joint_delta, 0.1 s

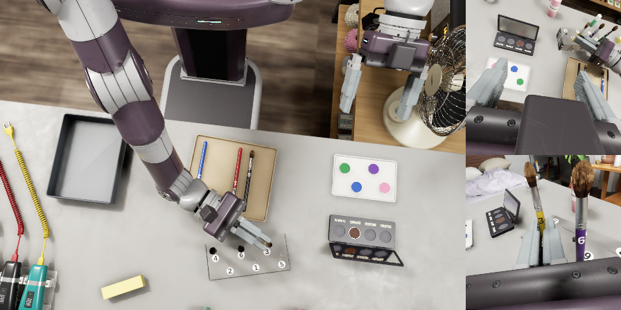R joints -30 85 37 35 -38 -63 -166, 516 221 78, 44 89 -13, 90 -44 0, 8. L joints 81 10 37 134 -84 -53 7, 268 376 275, 79 -4 -61, 3 -99 11, 94. Torso joints 819. Camera 521 159 913, -21 -3 -98, -12 99 0

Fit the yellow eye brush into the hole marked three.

R500504498497500501500515 L500500500500500500500500
